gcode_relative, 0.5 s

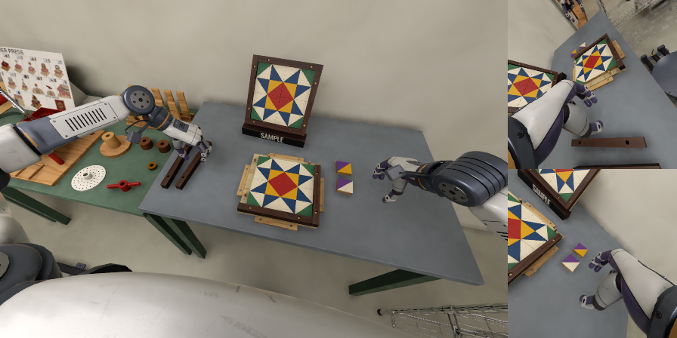R 481 -271 962, -1 0 -100, 100 9 -1, 60, tips 15 9 124, 24 85 125, 6 85 126, -10 40 66, -21 39 60. L 491 295 935, 0 1 -100, -19 98 1, 38, tips 15 -20 125, 24 -74 125, 6 -73 125, -10 -40 66, -21 -39 59. Base. Head 12 53. Camera 122 16 1432, 58 13 -80, 21 -98 0

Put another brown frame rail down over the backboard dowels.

T1 G91 G1 X0.0 Y0.0 Z0.0 A0.0 B0.0 C0.0 S60.0
T2 G91 G1 X39.0 Y87.4 Z-51.5 A-0.3 B0.2 C-6.8 S38.1
